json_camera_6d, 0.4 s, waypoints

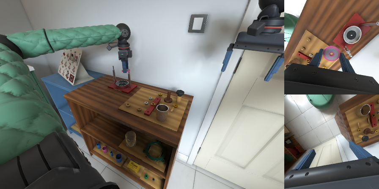R 350 -77 398, 0 84 54, -74 -36 57, 110. L -104 -163 745, 1 85 53, 8 -53 84, 53. Camera 1260, 0 -84 -54
{"right": {"position": [0.350, -0.077, 0.398], "rotation": [-0.675, 0.397, -0.621, -0.738, -0.361, 0.571], "gripper": 0.110}, "left": {"position": [-0.104, -0.163, 0.745], "rotation": [-0.997, -0.031, 0.071, 0.077, -0.533, 0.843], "gripper": 0.053}}

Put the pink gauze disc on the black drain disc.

{"right": {"position": [0.350, -0.077, 0.398], "rotation": [-0.675, 0.397, -0.622, -0.738, -0.361, 0.571], "gripper": 0.110}, "left": {"position": [-0.150, -0.197, 0.835], "rotation": [-0.997, -0.035, 0.067, 0.075, -0.539, 0.839], "gripper": 0.049}}
